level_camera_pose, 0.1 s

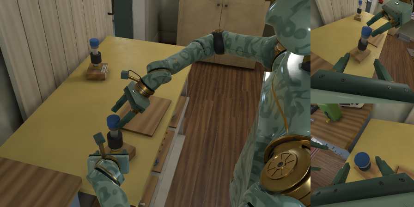R -117 684 834, -66 71 -23, -33 -1 94, 76. L -124 701 671, -7 50 86, 100 0 8, 72. Base. Camera 894, 1 60 80, 100 -2 0
R471671459434571477467499594076 L469675418493550586600500508072 B500500500

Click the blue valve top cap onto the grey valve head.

R479667462434571477467499594076
